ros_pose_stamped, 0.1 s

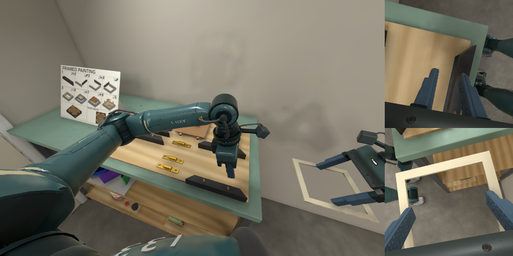R 438 -274 99, 0 50 -87, 100 0 0, 105. L 389 -4 99, -1 -26 -97, -100 0 1, 31. Base. Camera 110 28 462, 74 26 -62, 33 -94 0
right_pose: {position: {x: 0.4383, y: -0.2744, z: 0.0987}, orientation: {x: -0.684, y: -0.682, z: -0.183, w: 0.184}}
right_gripper: {position: 0.1047}
left_pose: {position: {x: 0.3890, y: -0.0044, z: 0.0992}, orientation: {x: 0.700, y: -0.702, z: 0.089, w: 0.095}}
left_gripper: {position: 0.0309}
base: {forward: 0.0000, left: 0.0000, turn_left: 0.000}

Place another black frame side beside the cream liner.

right_pose: {position: {x: 0.4384, y: -0.2743, z: 0.0987}, orientation: {x: -0.684, y: -0.682, z: -0.183, w: 0.184}}
right_gripper: {position: 0.1080}
left_pose: {position: {x: 0.4401, y: 0.0138, z: 0.1053}, orientation: {x: 0.695, y: -0.696, z: 0.126, w: 0.129}}
